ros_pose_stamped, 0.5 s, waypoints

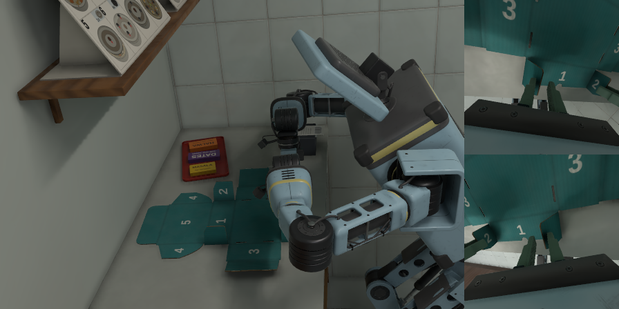R 392 -91 894, 0 27 -96, -2 -96 -27, 24. L 396 85 893, 0 -27 -96, -2 -96 27, 24. Base. Camera 360 1433 1862, 12 -87 -48, -99 -7 -11
right_pose: {position: {x: 0.3917, y: -0.0905, z: 0.8940}, orientation: {x: -0.990, y: 0.009, z: 0.002, w: 0.138}}
right_gripper: {position: 0.0236}
left_pose: {position: {x: 0.3957, y: 0.0853, z: 0.8933}, orientation: {x: 0.991, y: -0.009, z: 0.000, w: 0.136}}
left_gripper: {position: 0.0238}
base: {forward: 0.0000, left: 0.0000, turn_left: 0.000}

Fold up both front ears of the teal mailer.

right_pose: {position: {x: 0.3920, y: -0.0566, z: 0.8582}, orientation: {x: -0.970, y: 0.007, z: 0.000, w: 0.245}}
right_gripper: {position: 0.0235}
left_pose: {position: {x: 0.3956, y: 0.0528, z: 0.8577}, orientation: {x: 0.970, y: -0.008, z: 0.000, w: 0.243}}
left_gripper: {position: 0.0231}
base: {forward: 0.0001, left: 0.0000, turn_left: 0.000}
